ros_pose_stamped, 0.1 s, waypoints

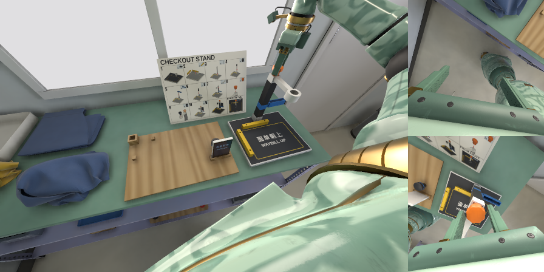R 449 -529 285, 1 0 -100, 40 -92 0, 48. L 276 366 346, 0 0 -100, 0 -100 0, 110. Base. Head -30 52. Camera 153 -38 531, 53 -31 -79, -51 -86 0
right_pose: {position: {x: 0.4486, y: -0.5294, z: 0.2845}, orientation: {x: -0.979, y: -0.203, z: -0.003, w: 0.000}}
right_gripper: {position: 0.0483}
left_pose: {position: {x: 0.2755, y: 0.3661, z: 0.3461}, orientation: {x: -1.000, y: -0.001, z: 0.000, w: 0.000}}
left_gripper: {position: 0.1100}
base: {forward: 0.0000, left: 0.0000, turn_left: 0.000}
head: {pan: -0.530, tilt: 0.916}

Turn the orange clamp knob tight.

right_pose: {position: {x: 0.4485, y: -0.5294, z: 0.2844}, orientation: {x: -0.978, y: -0.207, z: -0.002, w: 0.000}}
left_pose: {position: {x: 0.2755, y: 0.3667, z: 0.3460}, orientation: {x: -1.000, y: -0.001, z: 0.000, w: 0.000}}
base: {forward: -0.0001, left: -0.0001, turn_left: -0.001}
head: {pan: -0.520, tilt: 0.916}
